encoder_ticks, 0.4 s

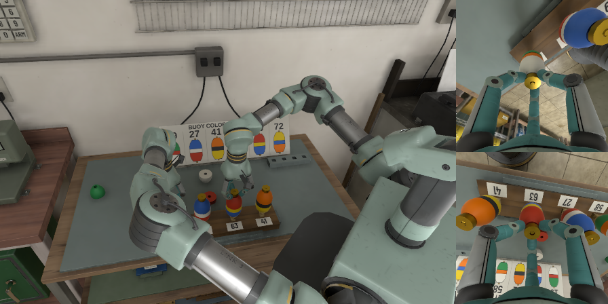R joints 110 24 -108 104 -101 92 -160, 468 -82 189, -1 0 -100, 88 48 -1, 27, tips 0 -22 146, 19 11 146, -18 10 146. L joints 105 12 -110 63 -100 99 -124, 610 87 185, 0 1 -100, -77 -64 0, 20, tips 0 18 145, 12 -12 145, -19 -5 145. Torso joints 287. Base. Camera 104 456 890, 46 -62 -63, -79 -61 3
3304,2319,823,3234,897,3095,225,27,0,-22,146,19,11,146,-18,10,146,3238,2190,798,2765,907,3173,639,20,0,18,145,12,-12,145,-19,-5,145,287,0,0,2048

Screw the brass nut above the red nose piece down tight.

3304,2320,823,3235,898,3095,219,6,0,5,131,-13,-7,123,15,-9,122,3239,2190,797,2766,908,3174,630,18,-2,-8,129,-13,16,120,21,4,117,287,0,0,2048
